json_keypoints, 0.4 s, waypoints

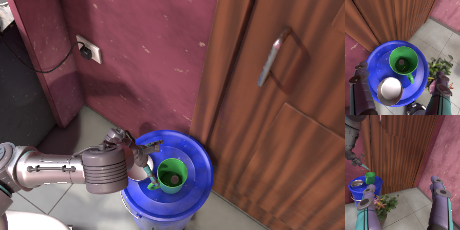R 304 -14 745, 49 87 -7, 85 -45 27, 83, tips 0 -50 96, 8 49 97, -8 49 97. L 237 444 580, 51 36 -78, 56 -83 -1, 83, tips 0 58 92, 8 -57 93, -8 -57 93. Camera 460 81 1883, -19 35 -92, 82 57 5
{"right": {"points": [245.1, -118.8, 753.7, 260.0, 9.0, 731.2, 347.5, -37.9, 759.4], "thumb": [0.0, -49.8, 96.1], "index": [7.6, 49.0, 96.9], "middle": [-7.6, 49.0, 96.9]}, "left": {"points": [176.0, 401.0, 674.2, 266.2, 401.6, 579.7, 208.1, 486.9, 581.2], "thumb": [0.0, 58.1, 91.5], "index": [7.6, -57.1, 92.8], "middle": [-7.6, -57.1, 92.8]}}

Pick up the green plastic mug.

{"right": {"points": [245.0, -118.9, 753.7, 260.0, 8.9, 731.2, 347.4, -38.0, 759.4]}, "left": {"points": [179.0, 396.4, 658.5, 265.2, 394.8, 560.4, 205.0, 478.5, 560.3], "thumb": [0.0, 58.0, 92.0], "index": [7.6, -57.4, 92.7], "middle": [-7.6, -57.4, 92.7]}}
